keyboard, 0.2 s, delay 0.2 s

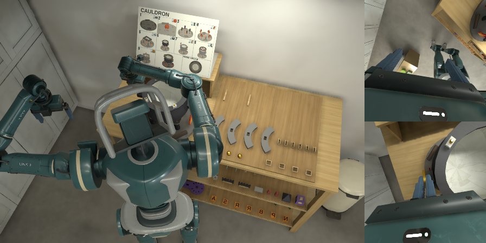R -260 1211 1022, 8 95 29, 96 1 -29, 5. L -552 1066 729, 0 100 0, 99 0 10, 110. Base. Camera 1469, -3 84 55, 100 4 0

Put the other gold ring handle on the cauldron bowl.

R> d1 f5 x5
